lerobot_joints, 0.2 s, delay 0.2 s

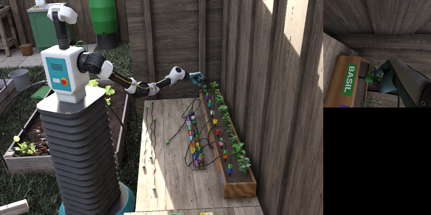R joints 34 29 52 -31 -42 6, 567 -640 140, -5 -79 -62, 97 -19 16, 0, tips 12 38 123, 16 59 125, 7 45 62, -10 43 56, -22 42 51. Torso joints 420. Base. Camera -1388 -1251 1066, 80 39 -47, 41 -91 -6
{"j1.pos": 33.7, "j2.pos": 28.8, "j3.pos": 52.3, "j4.pos": -31.1, "j5.pos": -42.2, "j6.pos": 5.6, "grip.pos": 0, "thumb_x.pos": 12.1, "thumb_y.pos": 38.2, "thumb_z.pos": 123.1, "index_x.pos": 15.9, "index_y.pos": 59.3, "index_z.pos": 124.8, "middle_x.pos": 6.6, "middle_y.pos": 45.2, "middle_z.pos": 62.5, "ring_x.pos": -10.4, "ring_y.pos": 43.1, "ring_z.pos": 55.9, "little_x.pos": -22.0, "little_y.pos": 41.6, "little_z.pos": 50.8, "t1.pos": 419.5, "forward.pos": 0.0, "left.pos": 0.0, "turn_left.pos": 0.0}

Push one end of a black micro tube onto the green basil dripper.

{"j1.pos": 34.1, "j2.pos": 28.6, "j3.pos": 52.1, "j4.pos": -30.5, "j5.pos": -42.8, "j6.pos": 5.0, "grip.pos": 0, "thumb_x.pos": 13.2, "thumb_y.pos": 39.6, "thumb_z.pos": 122.6, "index_x.pos": 16.4, "index_y.pos": 57.8, "index_z.pos": 124.4, "middle_x.pos": 6.6, "middle_y.pos": 45.2, "middle_z.pos": 62.4, "ring_x.pos": -10.8, "ring_y.pos": 42.7, "ring_z.pos": 55.5, "little_x.pos": -21.5, "little_y.pos": 41.2, "little_z.pos": 51.1, "t1.pos": 419.3, "forward.pos": 0.0, "left.pos": 0.0, "turn_left.pos": 0.0}
